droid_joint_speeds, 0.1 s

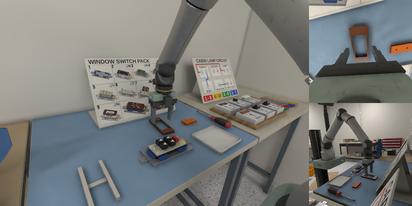R joints 4 41 -6 100 6 39 -6, 569 -77 40, 0 0 -100, -11 -99 0, 70. Torso joints 556. Camera 91 307 346, 76 -54 -36, -56 -82 6

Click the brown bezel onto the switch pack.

[0.00, 0.01, 0.00, -0.01, 0.00, 0.00, 0.00, 0.36, -0.001]
